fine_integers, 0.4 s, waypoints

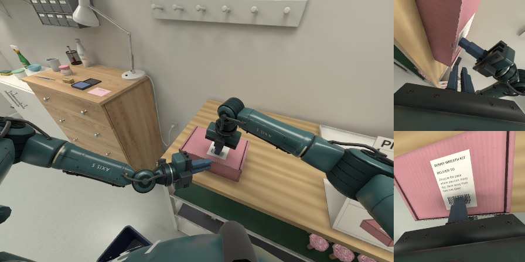R 523 17 948, 11 11 -99, -20 -97 -13, 0. L 435 47 973, 59 -78 -21, 26 -5 96, 8. Base. Head 12 41. Camera 111 17 1406, 74 15 -66, 20 -98 0
52333,1736,94777,-30037,3215,-1483,0,43548,4705,97349,16387,7192,3357,829,0,0,0,2008,7201

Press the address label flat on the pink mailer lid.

52451,1657,95477,-30036,3207,-1494,4000,43424,5433,98009,16385,7203,3350,4829,3,-19,-3,2010,7201
